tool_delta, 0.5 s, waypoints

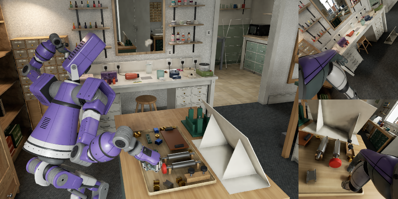R -2 648 791, 3 98 21, 99 0 -16, 18, tips 15 23 124, 16 70 125, 6 43 74, -10 40 66. L -627 375 1700, 0 100 0, -18 0 -98, 96, tips 15 12 123, 21 -106 124, 4 -106 125, -13 -107 122. Base. Camera 1580, -1 37 93, 100 2 0

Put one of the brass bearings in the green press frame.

R456523490504500479499t500500500i500500500m500499501r500500500 L500500500 B500500500
